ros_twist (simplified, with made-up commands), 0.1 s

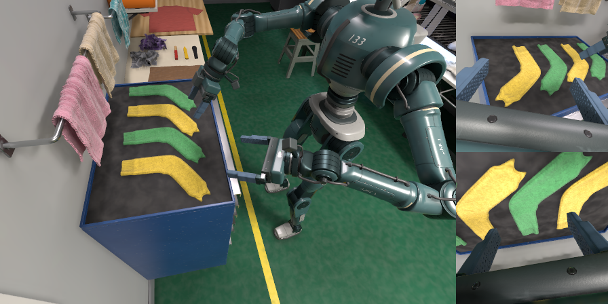R 603 -12 1114, 50 0 -87, 0 100 0, 90. L 535 265 1161, 80 -54 -24, -56 -83 1, 110. Base. Camera 683 601 1639, -20 -58 -79, -96 28 4

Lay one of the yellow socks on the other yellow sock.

right_twist: {linear: {x: 0.000, y: 0.000, z: 0.000}, angular: {x: 0.00, y: 0.00, z: 0.00}}
right_gripper: {position: 0.090}
left_twist: {linear: {x: 0.000, y: 0.000, z: 0.000}, angular: {x: 0.00, y: 0.00, z: 0.00}}
left_gripper: {position: 0.110}
cmd_vel: {linear: {x: 0.121, y: 0.166}, angular: {z: -0.11}}
